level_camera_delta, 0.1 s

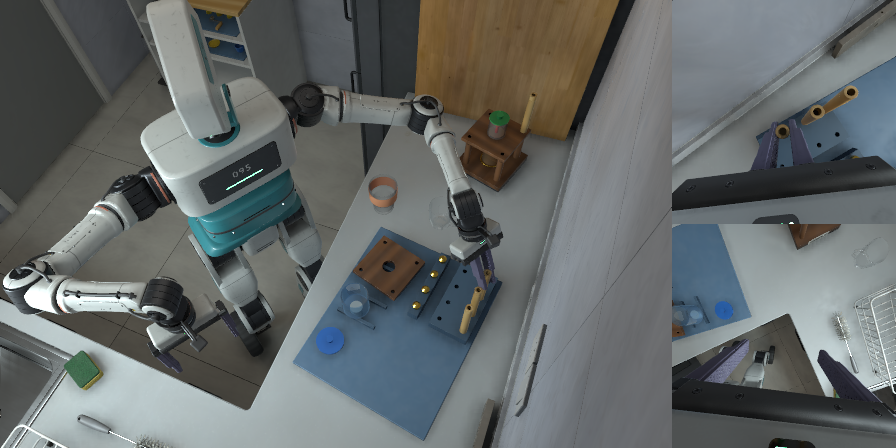R -391 1103 404, 0 100 0, -84 0 -55, 128. L 270 1295 629, 25 91 -33, -80 1 -60, 19. Base. Camera 2198, -8 84 54, 100 10 0

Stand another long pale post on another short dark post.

L500493500500500500481 B500500500
